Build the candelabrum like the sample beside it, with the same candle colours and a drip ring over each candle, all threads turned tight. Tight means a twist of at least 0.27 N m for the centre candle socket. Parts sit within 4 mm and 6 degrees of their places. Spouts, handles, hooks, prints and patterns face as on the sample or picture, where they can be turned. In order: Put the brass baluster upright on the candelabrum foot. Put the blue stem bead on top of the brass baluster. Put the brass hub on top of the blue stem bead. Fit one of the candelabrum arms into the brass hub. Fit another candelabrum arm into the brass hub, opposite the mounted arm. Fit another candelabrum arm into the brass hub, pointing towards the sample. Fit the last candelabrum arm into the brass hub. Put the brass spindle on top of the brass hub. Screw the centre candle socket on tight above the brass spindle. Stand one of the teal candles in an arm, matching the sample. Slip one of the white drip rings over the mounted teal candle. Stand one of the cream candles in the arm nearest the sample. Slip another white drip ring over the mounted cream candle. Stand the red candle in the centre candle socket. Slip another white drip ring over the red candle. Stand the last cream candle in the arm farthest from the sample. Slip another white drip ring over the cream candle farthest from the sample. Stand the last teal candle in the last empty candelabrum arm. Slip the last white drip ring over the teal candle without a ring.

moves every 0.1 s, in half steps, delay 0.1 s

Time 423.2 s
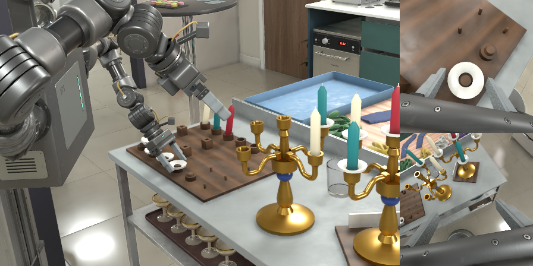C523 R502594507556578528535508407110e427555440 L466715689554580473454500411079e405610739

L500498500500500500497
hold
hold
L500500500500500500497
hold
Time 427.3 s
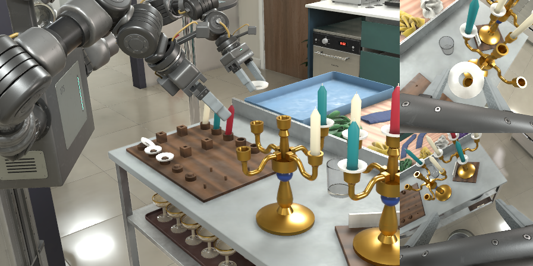C523 R502594507556578528535508407110e427555440 L536628634553580472454500411065e468578705

L553476399
L549482398
L547484397
L545486395e536480392
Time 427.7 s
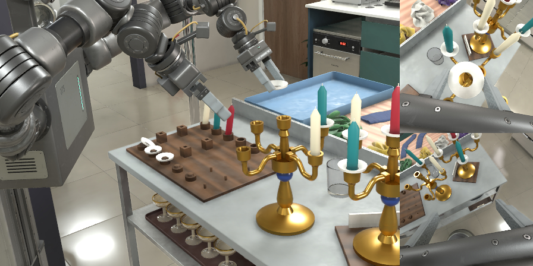C523 R502594507556578528535508407110e427555440 L548622613553580472454500411065e479573684

L545486395
L546484393
L545486397501502498500
L543488402
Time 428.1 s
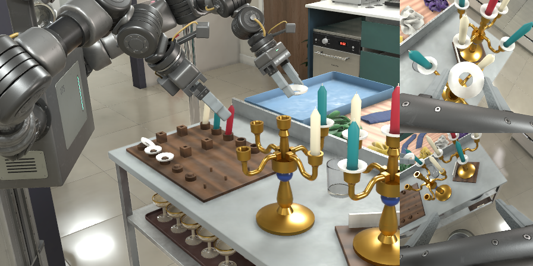C523 R502594507556578528535508407110e427555440 L557619591553580472454500411065e486569660

L539492414
L527506441
L515520473
L506518494
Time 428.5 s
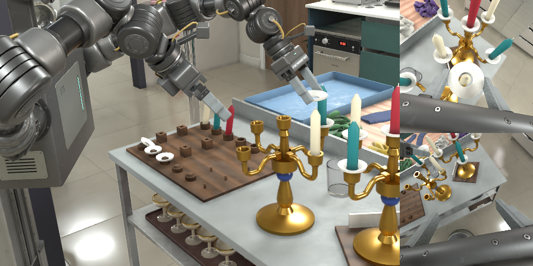C523 R502594506556578528535508407110e427555440 L565618573553580472453501412065e487569638

L501506503498500499500
hold
L499500502
hold
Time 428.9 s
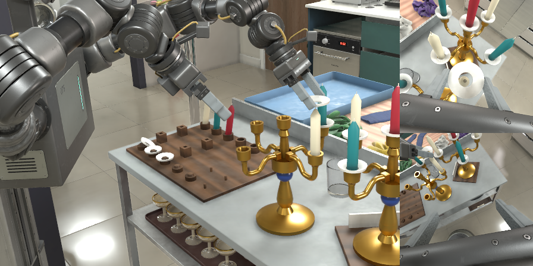C523 R502594507556578528535508407110e427555440 L566621572553580472453500412065e488571637

hold
L498500499
L497506501
L497524503
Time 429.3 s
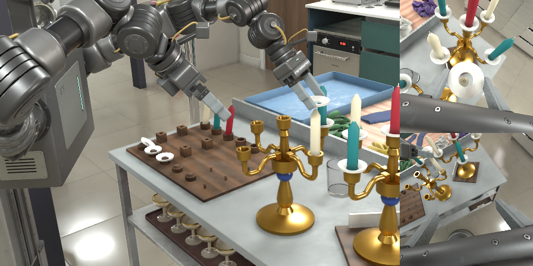C523 R502594506556578528535508407110e427555440 L566621572553580472453500412065e488571637

L499548502
L501568503
L502580501
L500588500
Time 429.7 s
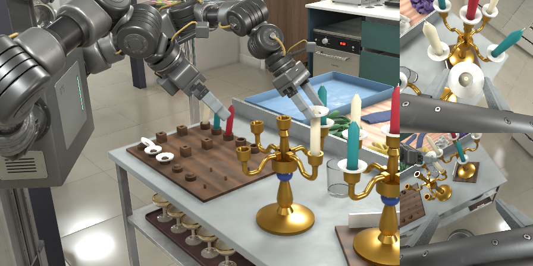C523 R502594507556578528535508407110e427555440 L565630572553580472453500412065e490576639

L500584500
L499578502
L499566502
L498548499
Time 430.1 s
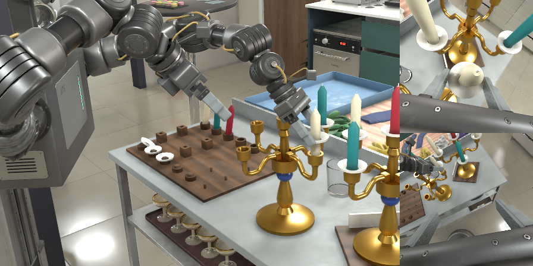C523 R502594507556578528535508407110e427555440 L566647572553580472453500412065e492587641

L498530499
L500514500
hold
hold
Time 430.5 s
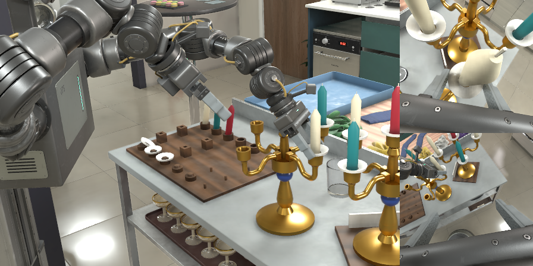C523 R502594507556578528535508407110e427555440 L565654572554580472453500412065e493591641

hold
hold
L500502500500500500515
hold
hold
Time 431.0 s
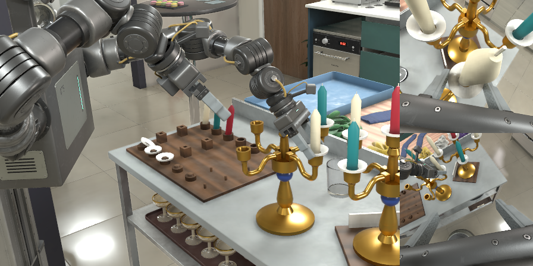C523 R502594507556578528535508407110e427555440 L565654572554580472453500412070e493591641

hold
hold
hold
L487478508
L472458516
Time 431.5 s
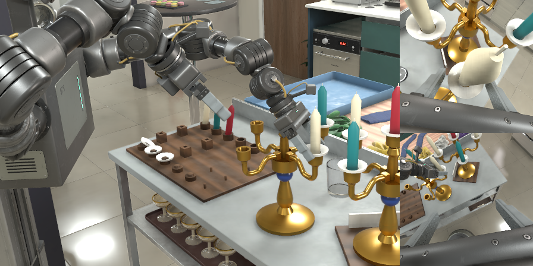C523 R502594507556578528535508407110e427555440 L565653572554580472453500412080e493591642

L460438527
L455430536499498502500e487444548
L457422551501498503500e484440552
L458422562503496505460e478440556
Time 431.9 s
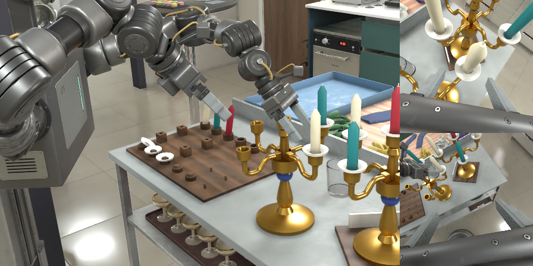C523 R502594507556578528535508407110e427555440 L557641578554580472453500411080e491583650

L460422567502496507460e476444555
L461422570504496508461
L462424574504496508500
L460430580504496508500e459436558
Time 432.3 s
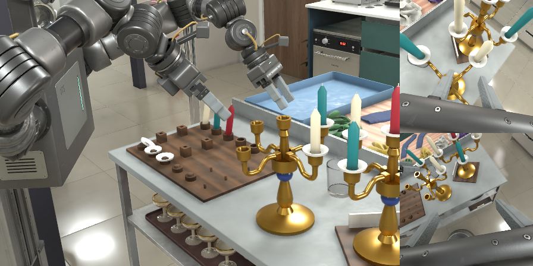C523 R502594507556578528535508407110e427555440 L549625592551582475456501410041e487572662

L462442589504496508500e447428563
L461454597504496508500e447444569
L463476604503494509500e450464574
L468496609503494509500e451480577
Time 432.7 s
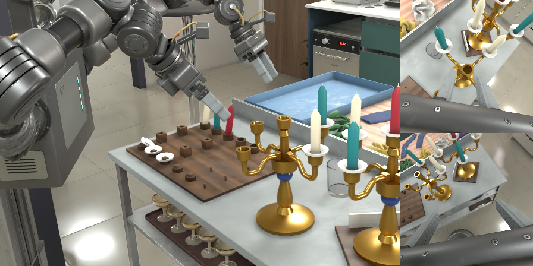C523 R502594507556578528535508407110e427555440 L541614611548585479459501409038e477559675

L474516609502494507500e457500579
L479530607502496507500e463518577
L482542605504496508500
L482546603505496506500
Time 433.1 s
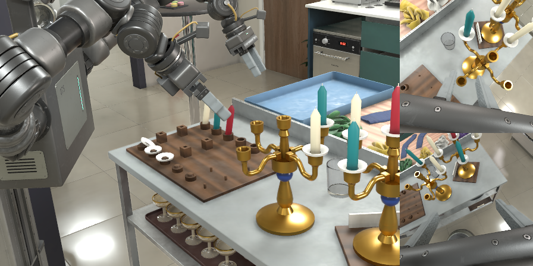C523 R502594507556578528535508407110e427555440 L535619636544588482462500407038e466560695

L483546602505496506500
L483546602503496505500
L481548601503496505500
L481548601505496506500e462534553
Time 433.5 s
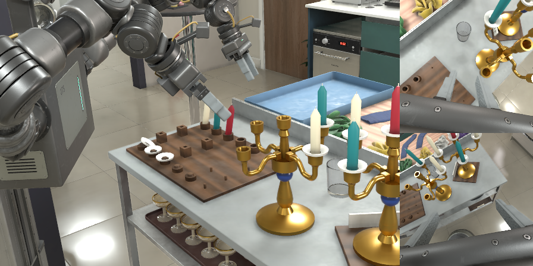C523 R502594507556578528535508407110e427555440 L532628655542590485465501406038e461566706

L483548602504494508500e462530547
L484546600503494505500e461530544
L484546600503496505500
L483546602505496506500
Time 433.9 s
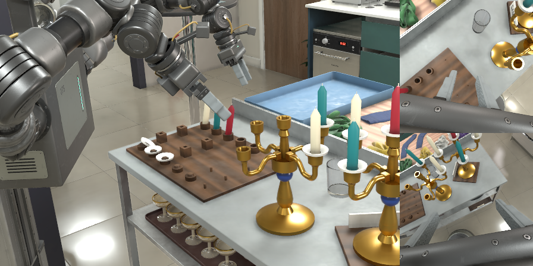C523 R502594507556578528535508407110e427555440 L529638676538592488468501405038e453574717

L481546601505496506500
L483546602503494505500
L483546602503494505500
L483548602505496506500
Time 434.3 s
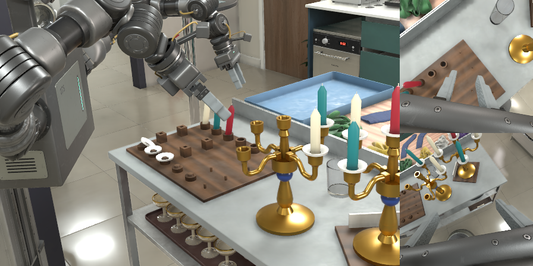C523 R502594507556578528535508407110e427555440 L525648697535593491471502404038e445581724

L483548602505496506500
L483546602505496504500
L481546601505494504500
L481546601505494506500
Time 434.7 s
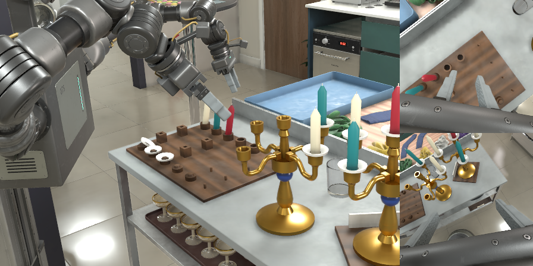C523 R502594507556578528535508407110e427555440 L522658718532595495473504404038e440587728

L484546600503496505500
L484546600503496503500
L484548598505496504500
L487548588505496504500
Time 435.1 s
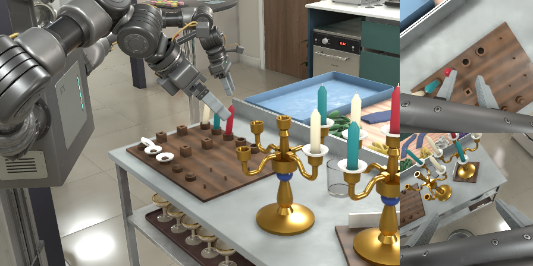C523 R502594507556578528535508407110e427555440 L518668739529596498476505403038e439592730

L492546560503496503500
L497542529
L501526509
hold
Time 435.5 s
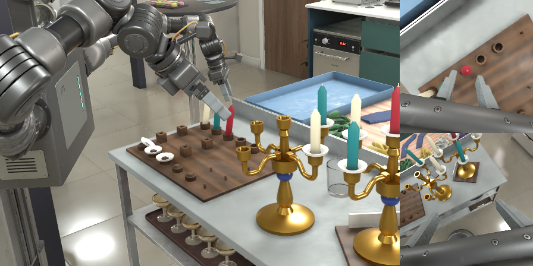C523 R502594507556578528535508407110e427555440 L517677751527596500478506403038e442596729

hold
L499498497
hold
L502512501
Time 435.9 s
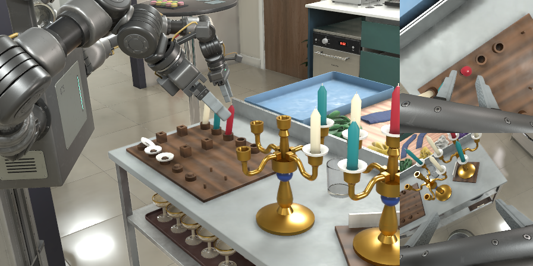C523 R502594507556578528535508407110e427555440 L517677750527596500478506403038e442596729

L504532501
L506550500
L506558500
L506556500
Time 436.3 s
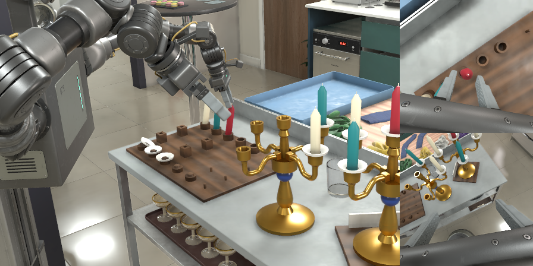C523 R502594507556578528535508407110e427555440 L518685750527596500478506403038e443599728

L504548499
L504540499
L502532501
L502522501
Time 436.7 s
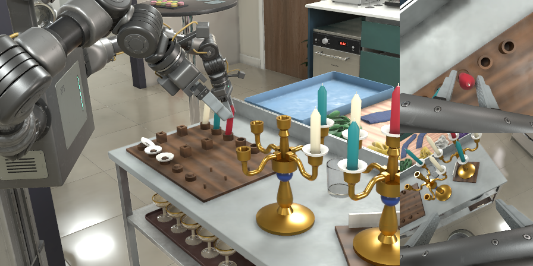C523 R502594507556578528535508407110e427555440 L519694750527596500478506403038e447604726

hold
hold
hold
L498500499500500500462
hold
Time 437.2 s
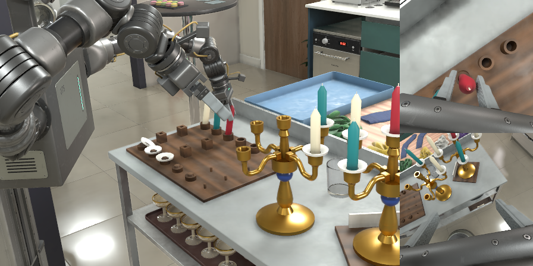C523 R502594507556578528535508407110e427555440 L519696750527596500478506403038e447605726

L500500500
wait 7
L503498499
hold
hold
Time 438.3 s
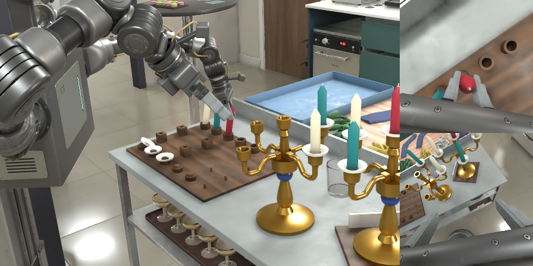C523 R502594507556578528535508407110e427555440 L519697751527596500478506403024e448606726

L501476498
L501450498
L500434500
L498426499
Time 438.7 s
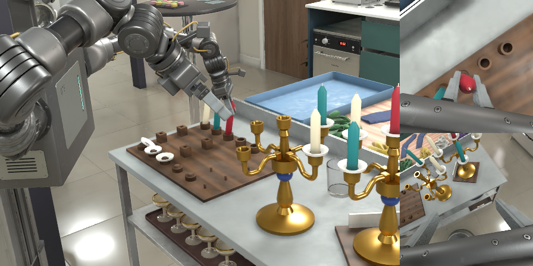C523 R502594507556578528535508407110e427555440 L519690750527596500478506403024e446603726

L499412496498502499500
L501402490498504499500
L508402467499506497500
L513412437499506497500
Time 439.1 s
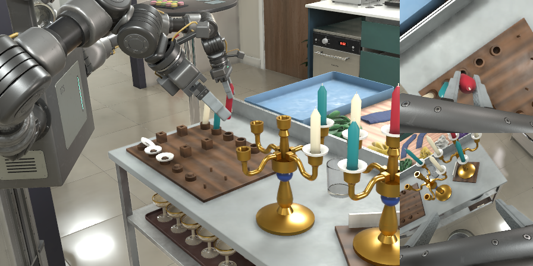C523 R502594507556578528535508407110e427555440 L519672749528596499477506403023e444595728

L519428414496506499500
L520442403496506499500
L521448398498506499500
L521448398496504499500e515470486
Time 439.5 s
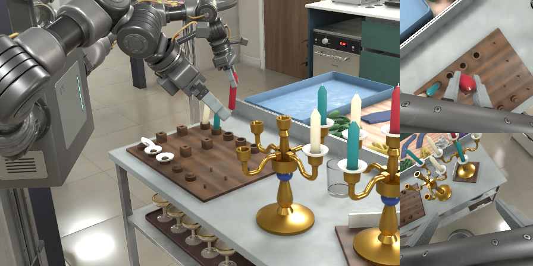C523 R502594507556578528535508407110e427555440 L523657731530595496472505404023e442589728

L524446396497504497500e521464481
L521448400497506497500e522458477
L521448398497506497500e525458474
L521448398496506499500e530462470
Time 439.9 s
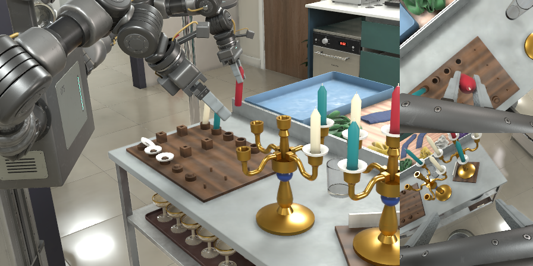C523 R502594507556578528535508407110e427555440 L528646710531595494469504405023e446582724

L521448398496506499500e530452463
L521446398e532452460
L521446400499504497500e532456458
L521448398497506497500e533460454
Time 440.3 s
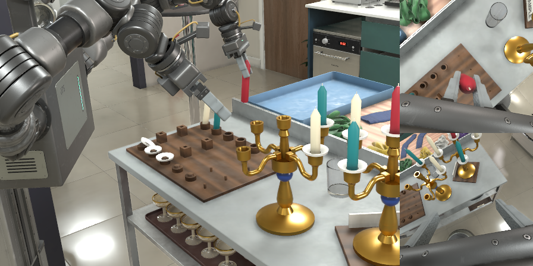C523 R502594507556578528535508407110e427555440 L532635688532594491466502406023e452572717

L521448400497506497500e529450448
L521446398497506497500e531448441
L521446398
L521448398499504497500
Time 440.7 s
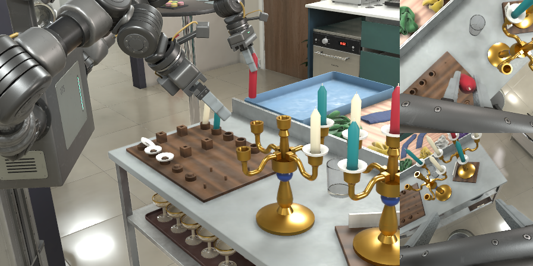C523 R502594507556578528535508407110e427555440 L537624667533594488462502407023e459562706

L521448398497506497500
L521448400497506497500
L521452398497506497500
L522458396497506497500
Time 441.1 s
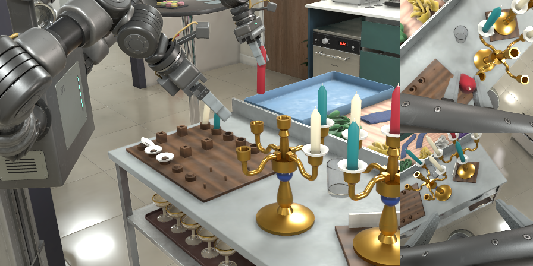C523 R502594507556578528535508407110e427555440 L541613646534593485459501409023e466555692

L523472392499506497500
L524486388499504497500
L524504388497504495500e531496420
L524514390497504495500e528502423
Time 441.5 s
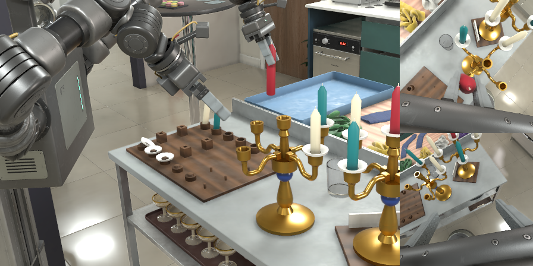C523 R502594507556578528535508407110e427555440 L546609623535592483456500410023e472551675

L520522402497504497500
L516526415497504497500
L511530445499504497500
L506530475
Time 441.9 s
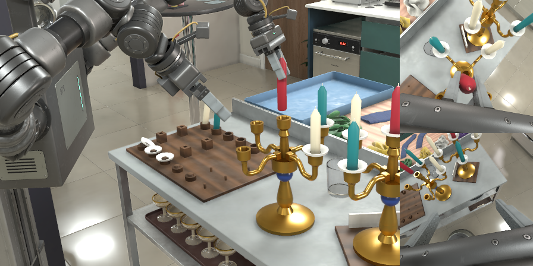C523 R502594507556578528535508407110e427555440 L550614603537591480453500412023e478553659

L502520494
hold
hold
hold
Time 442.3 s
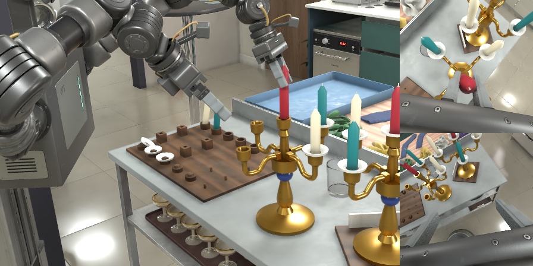C523 R502594507556578528535508407110e427555440 L551617601537591480453500412023e480556657

hold
hold
hold
L499502502
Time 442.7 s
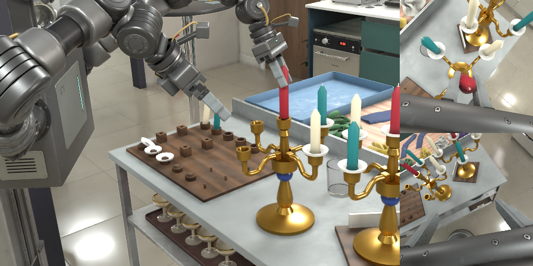C523 R502594507556578528535508407110e427555440 L551617601537591480453500412023e480556657

L499510502
L499518502
L500522500
L500526500
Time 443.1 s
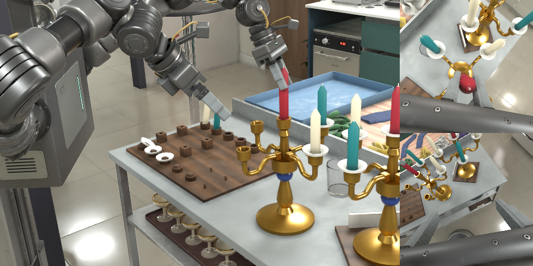C523 R502594507556578528535508407110e427555440 L551619601537591480453500412023e480557658

L502532501
L502534501499500502500
L504534501
L502530501
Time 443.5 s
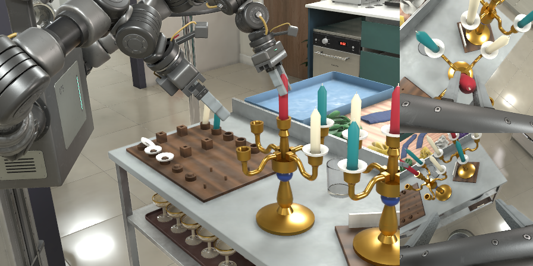C523 R502594507556578528535508407110e427555440 L550623601537591480453500412023e482559659

L502522501
hold
hold
hold
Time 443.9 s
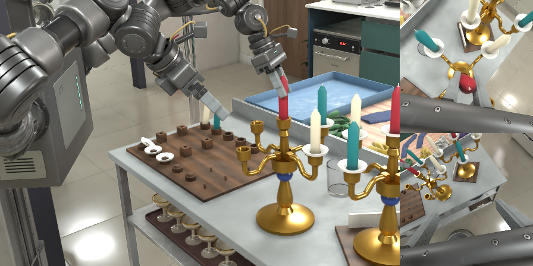C523 R501594507556578528535508407110e427555440 L550624601538590480453500412023e482560660

L504514499
L504506499
L503502499
L502500501500500500514
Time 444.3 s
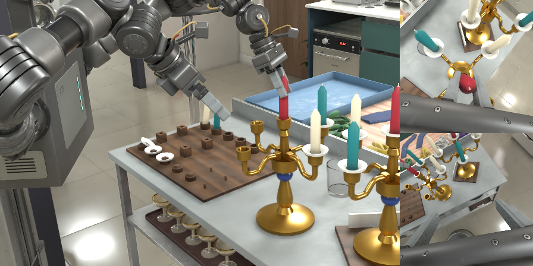C523 R502594507556578528535508407110e427555440 L551624601537591480453500412023e482560659

hold
hold
L500500500
hold
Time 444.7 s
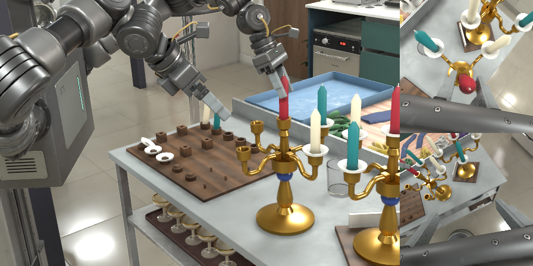C523 R502594507556578528535508407110e427555440 L551624601537591480453500412037e482560659

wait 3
L497500501
hold
hold
L500500500
hold
hold
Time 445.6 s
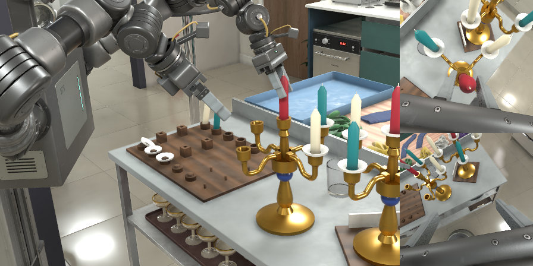C523 R502594507556578528535508407110e427555440 L551624601537591480453500412037e482560659

L477500512
L454502527
L436504543
L428512555498502499500
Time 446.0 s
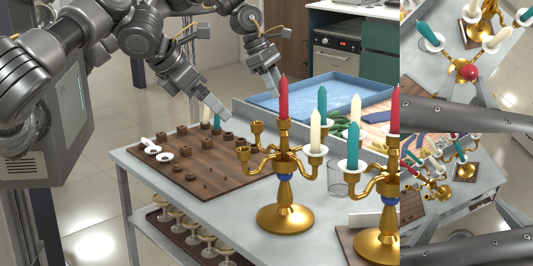C523 R502594506556578528535508407110e427555440 L543625606537591480453500412037e479559668

L429528568498504499500e468510597
L436544576498504499540e465520600
L441552580496504499540
L444554579497506497540
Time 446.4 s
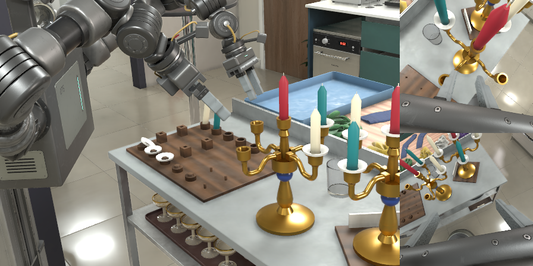C523 R502594507556578528535508407110e427555440 L531631619538590478451499413043e474561684

L443554581499506497529
L441552580499506497500
L441552580497506497500
L441554582497506497500
